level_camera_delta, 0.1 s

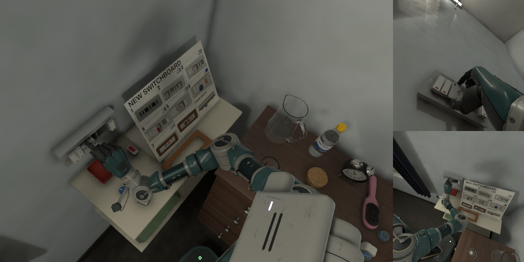R -256 811 386, -84 -2 54, 2 -100 -1, 24, tips 14 20 124, 15 73 125, 7 45 62, -10 43 56, -22 42 51. Base. Camera 1011, 9 86 50, 99 -11 0

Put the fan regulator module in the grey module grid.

R492500506500500500485t501523495i503477494m500500500r500500500l501499501
